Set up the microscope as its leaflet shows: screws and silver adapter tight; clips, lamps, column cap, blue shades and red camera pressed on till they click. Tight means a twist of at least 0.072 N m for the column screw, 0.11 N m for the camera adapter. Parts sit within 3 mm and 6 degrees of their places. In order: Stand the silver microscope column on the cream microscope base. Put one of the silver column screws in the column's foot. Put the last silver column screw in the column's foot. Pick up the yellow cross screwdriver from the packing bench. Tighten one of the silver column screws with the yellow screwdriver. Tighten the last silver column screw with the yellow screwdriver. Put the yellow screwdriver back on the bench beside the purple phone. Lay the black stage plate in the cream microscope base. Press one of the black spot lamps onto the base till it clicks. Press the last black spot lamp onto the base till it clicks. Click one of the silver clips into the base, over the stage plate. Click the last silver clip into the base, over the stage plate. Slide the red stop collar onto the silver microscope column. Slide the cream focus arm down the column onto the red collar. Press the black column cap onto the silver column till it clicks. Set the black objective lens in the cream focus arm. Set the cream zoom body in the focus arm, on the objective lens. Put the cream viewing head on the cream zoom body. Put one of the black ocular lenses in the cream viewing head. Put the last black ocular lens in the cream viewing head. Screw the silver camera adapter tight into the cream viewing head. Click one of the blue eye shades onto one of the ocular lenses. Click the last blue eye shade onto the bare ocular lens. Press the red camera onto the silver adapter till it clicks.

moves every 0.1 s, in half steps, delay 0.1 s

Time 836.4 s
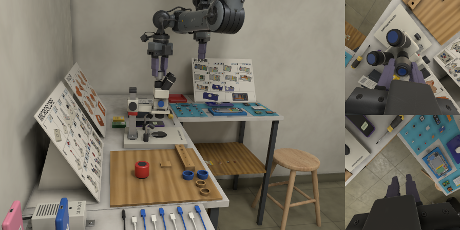C518 R539549631500600500536500593017e597458670 L488559562498600500425498434035e539499498

L500514500
L500512500
L500508500
hold
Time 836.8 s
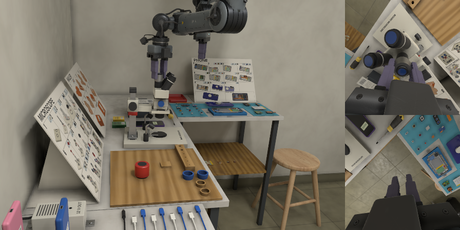C518 R539549631500600500536500593017e597458670 L488562562499600500425499434035e541499500

hold
L499502498498544501500
L499502498498590501500
L499502498498606501500
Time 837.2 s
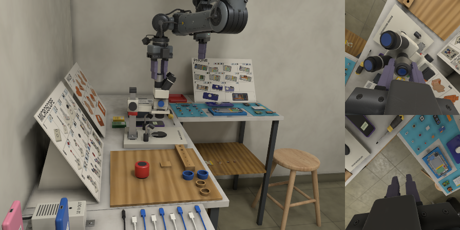C518 R539549631500600500536500593017e597458670 L488562562498600500412498453035e541499499

L500502500498608501500
L499502498498608501500
L500502500498608501500
L498502501498608501500
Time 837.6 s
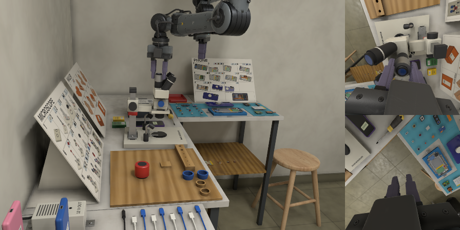C518 R539549631500600500536500593017e597458670 L488562562498600499409498540035e542501493

L498502501498608501500
L499502498498608501500
L499502498500608500500
L500502500497608500500
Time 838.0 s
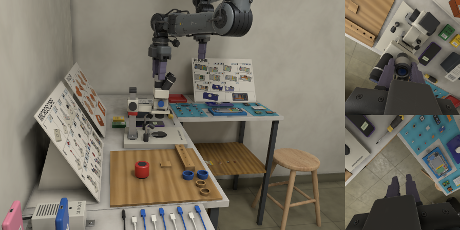C518 R539549631500600500536500593017e597458670 L488562562498600500466500594035e542501490

L500502500497608500500
L499502498499608498500
L500502500497608500500
L500502500497608500500
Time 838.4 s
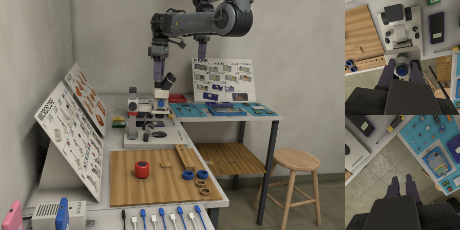C518 R539549631500600500536500593017e597458670 L488562562497600499545502589035e542501489

L499502498499608498500
L499502498497608500500
L500502500497608500500
L500502500497608500500e477496513
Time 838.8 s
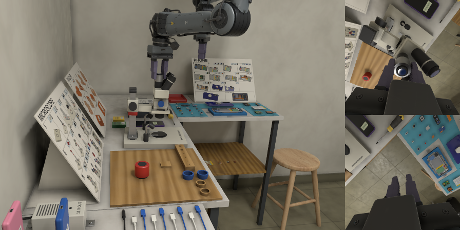C518 R539549631500600500536500593017e597458670 L488562562498600500596502528035e540501490

L500502500497606500500
L499502498497606500500
L499502498497608500500
L499502498497606500500
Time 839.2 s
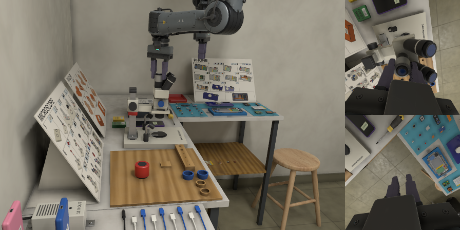C518 R539549631500600500536500593017e597458670 L488562562498600500586502450035e534500493

L499502498497606500500
L499502498496608501500e473492504
L499502498496608501500e487496500
L499502498497608500500e496498498
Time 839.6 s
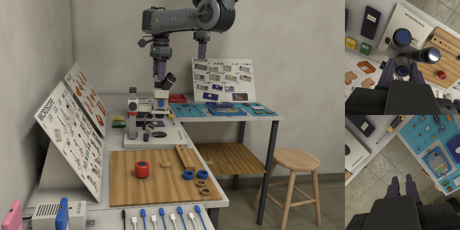C518 R539549631500600500536500593017e597458670 L488562562498600500533501406035e530498495

L499502498497608500500e500500497
L499502498496606501500e500500497
L499502498497606503500e500502497
L499502498498606501500e497502497
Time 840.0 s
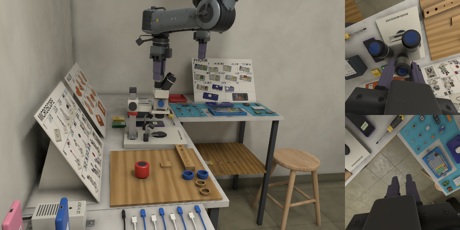C518 R539549631500600500536500593017e597458670 L488562562498600500445499416035e530498494

L497502500497606500500e493498498
L497502500496608501500e492496496
L499502498498600501500e491498495
L499502498498562501500
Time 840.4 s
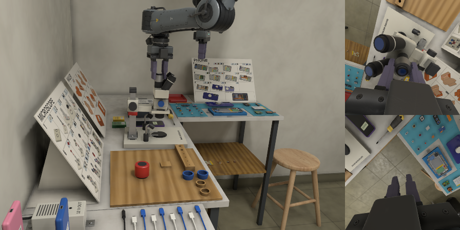C518 R539549631500600500536500593017e597458670 L488562562498600500402498480035e529498495

hold
hold
L500500500500500500500
hold
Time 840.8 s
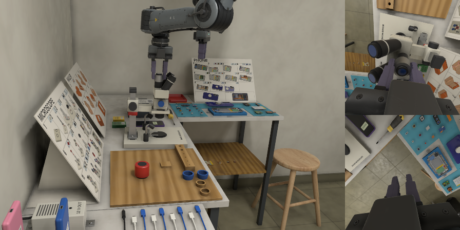C518 R539549631500600500536500593017e597458670 L488562562498600500401498489035e528498495

hold
hold
L500500500500500500510
L500500500500500500506
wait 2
L500500500500496500500
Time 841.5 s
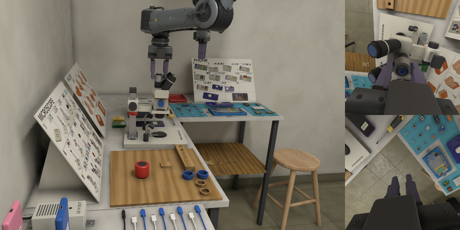C518 R539549631500600500536500593017e597458670 L488562562498600500401498490045e528498495

L500502500501462502500
L498502501501420502500
L500502500501396502500
L500500500503392500500
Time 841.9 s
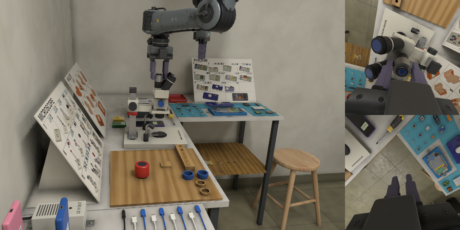C518 R539549631500600500536500593017e597458670 L488563562498600500413498451041e533499494

L500500500503392500500
L499500498501392502500
L500500500501392502500
L502500499501392502500
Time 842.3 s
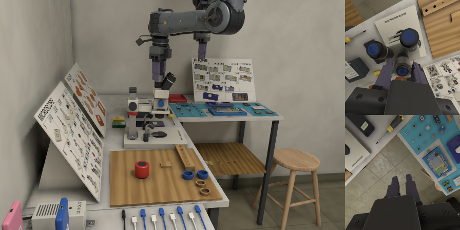C518 R539549631500600500536500593017e597458670 L487563562498600499477499403041e538500492

L500500500503392503500
L500500500504392502500
L500500500503392500500
L500500500503392500500
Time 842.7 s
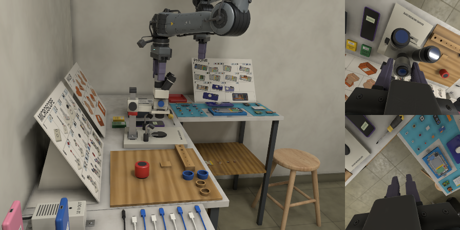C518 R539549631500600500536500593017e597458670 L488563562498600500548501412041e541501490

L500500500501392502500
L500500500501392502500
L498500501503392500500
L500500500503392500500
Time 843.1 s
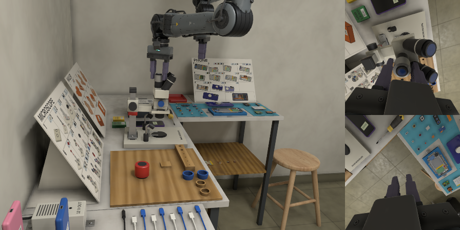C518 R539549631500600500536500593017e597458670 L488563562498600500599502486041e543501490

L500500500501392502500
L500500500501392502500
L500500500503392500500
L500500500503392500500e497496525
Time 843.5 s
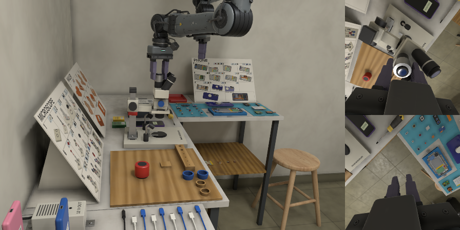C518 R539549631500600500536500593017e597458670 L488563562497600500577502564041e542501491

L500500500502392499500
L501500502502392499500
L500500500501392502500
L500500500501392502500
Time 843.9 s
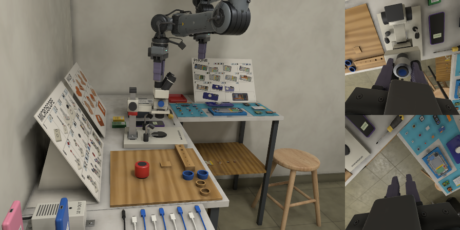C518 R539549631500600500536500593017e597458670 L488563562498600500504500600041e542500498

L500500500503394500500
L500500500503392500500e499494524
L500500500502392499500e496498508
L499500498500392500500e497498505
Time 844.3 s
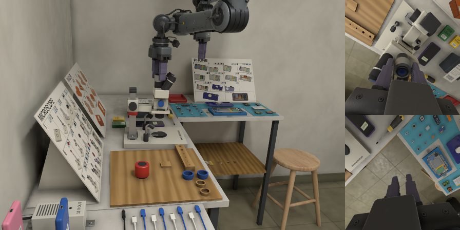C518 R539549631500600500536500593017e597458670 L488563562498600500429498571041e542499502

L500500500501392502500e498498504
L501500502503396500500e501500502
L500500500502428499500
L498500501500472500500e499500498
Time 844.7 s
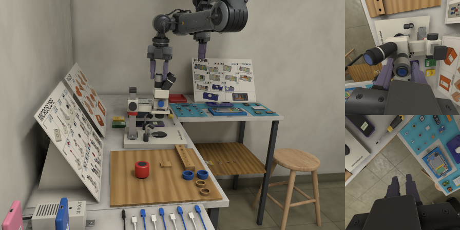C518 R539549631500600500536500593017e597458670 L488563562498600500400498501041e542498504

hold
L502502496500500500460
hold
hold
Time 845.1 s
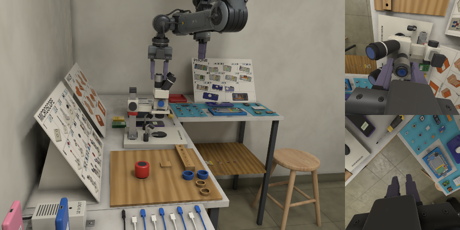C518 R539549631500600500536500593017e597458670 L488563562498600500400498495041e542499503

hold
hold
hold
L498498501500504500500
L498498501500538500500
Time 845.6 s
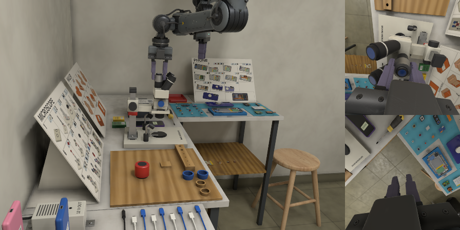C518 R539549631500600500536500593017e597458670 L488563562498600500400498495035e542499503

L498500501498580501500
L500500500498604501500
L500498500497608500500
L500500500497608500500
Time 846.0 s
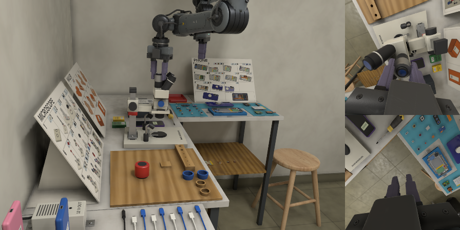C518 R539549631500600500536500593017e597458670 L488563562498600500416498554035e541500496

L500500500499608498500
L500500500499608498500
L500500500497608500500
L499500498497608500500
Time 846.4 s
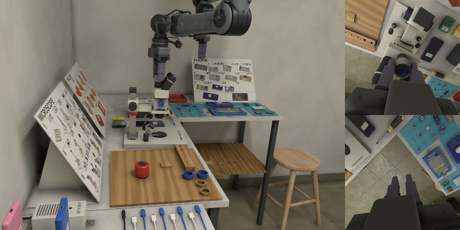C518 R539549631500600500536500593017e597458670 L488563562498600500482500598035e542501492

L499500498497608500500
L499500498497608500500
L499500498497608500500
L499500498497608500500
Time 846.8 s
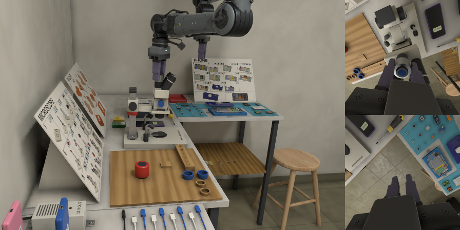C518 R539549631500600500536500593017e597458670 L488563562498600500561501579035e542501490

L499500498497608500500
L499500498497608500500
L499500498497608500500
L499500498497608500500
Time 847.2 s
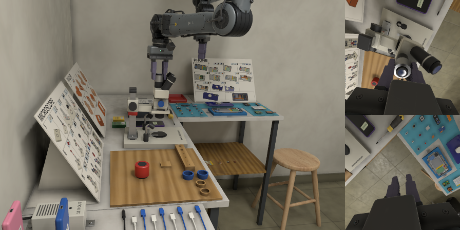C518 R539549631500600500536500593017e597458670 L488563562498600500600502509035e541501490

L499500498497608500500
L499500498497608500500
L499500498497608500500
L497500500497608500500
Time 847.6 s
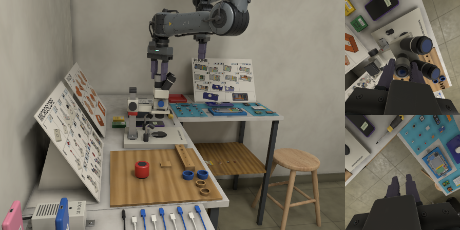C518 R539549631500600500536500593017e597458670 L488563562498600500573501432035e538500491

L497500500497608500500
L497500500498608501500
L497500500498608501500
L497500500496608501500e465490508
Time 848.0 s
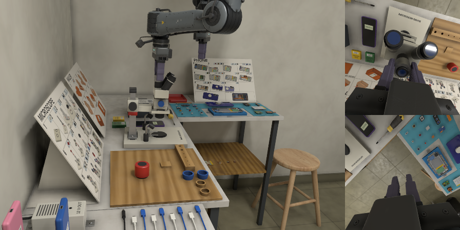C518 R539549631500600500536500593017e597458670 L488563562498600500500500400035e532499493

L497500500496608501500e478494505
L497500500497608500500e490498500
L497500500497608500500e497500500
L497500500498608501500e499500498
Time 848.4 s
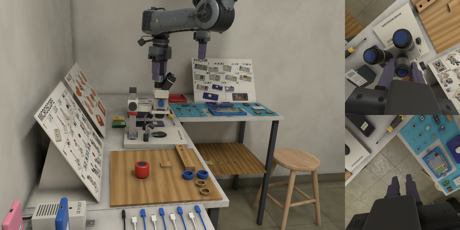C518 R539549631500600500536500593017e597458670 L488563562498600500426498433035e529498494

L498500501498606501500e490498500
L498500501498572501500
L498498501500528500500
hold
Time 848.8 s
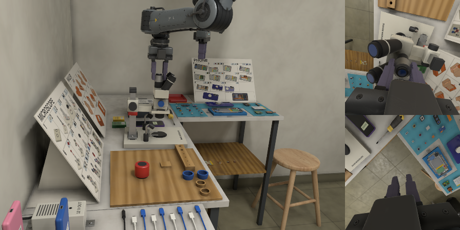C518 R539549631500600500536500593017e597458670 L488563562498600500401498489035e527498494

hold
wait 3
L497498503
hold
hold
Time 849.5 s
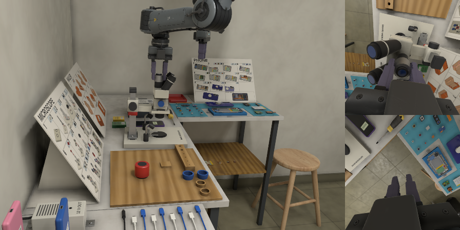C518 R539549631500600500536500593017e597458670 L488563562498600500401498490035e527497495

L498496501
hold
L498498501500500500510
L498498501500500500506
hold
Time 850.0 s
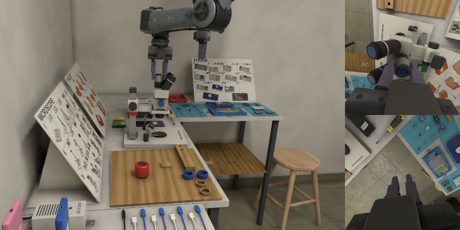C518 R539549631500600500536500593017e597458670 L488563562498600499401498490035e527497495

hold
hold
hold
L500500500500482500500
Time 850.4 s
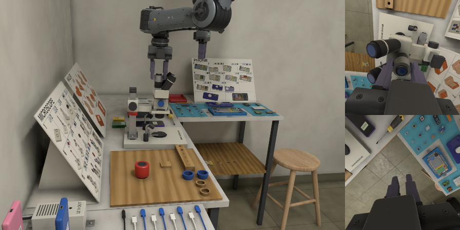C518 R539549631500600500536500593017e597458670 L487563563498600500401498490041e527497495

L500500500501440502500
L500500500503406500500
L502500499503392500500
L500500500501390502500
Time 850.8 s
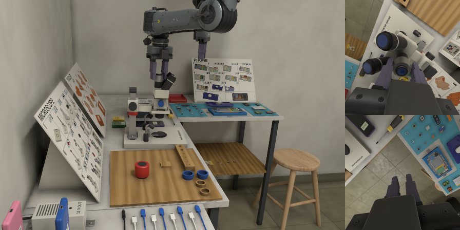C518 R539549631500600500536500593017e597458670 L487563562498600500425498434041e533499494

L500500500501392502500
L502500499503394500500
L500500500503392500500
L500500500501392502500
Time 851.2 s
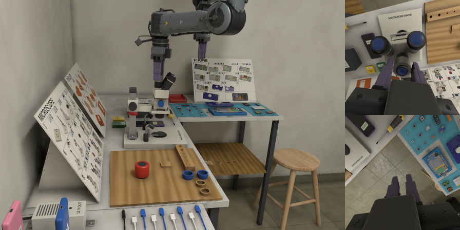C518 R539549631500600500536500593017e597458670 L487563562499600500498500400041e539501492

L500500500501392502500
L500500500503392503500
L500500500503392503500
L500500500503392500500
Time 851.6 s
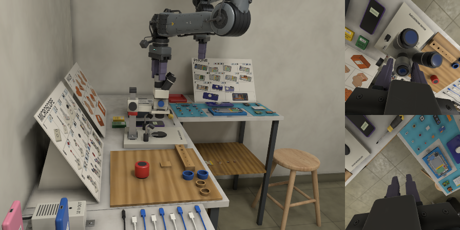C518 R539549631500600500536500593017e597458670 L487563562498600500565501424041e541501490

L500500500503392500500
L500500500503392500500
L500500500503392500500
L500500500501392502500
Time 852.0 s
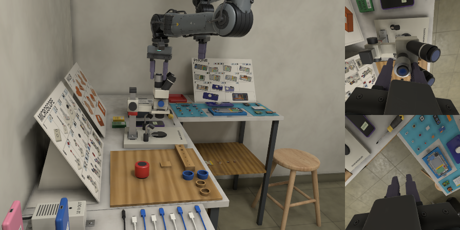C518 R539549631500600500536500593017e597458670 L487563562498600500600502507041e543501490

L500500500501392502500
L500500500503392500500e497496518
L500500500503392500500
L500500503502392499500
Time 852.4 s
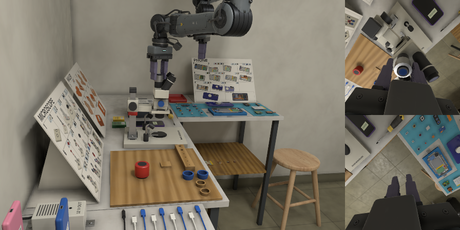C518 R539549631500600500536500593017e597458670 L488563563498600500562501578041e542501493

L500500500502392499500
L500498500501392502500
L500500500501392502500
L500500500503392500500
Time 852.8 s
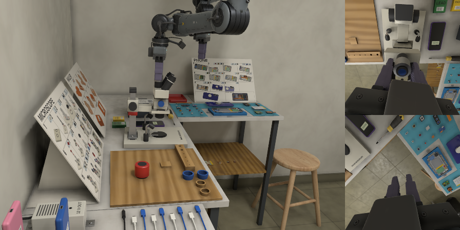C518 R539549631500600500536500593017e597458670 L487563562498600500484500599041e542500498

L501500502503392500500
L500500500500392500500e498494523
L500500500500392500500e495498507
L499500498503392500500e499500498
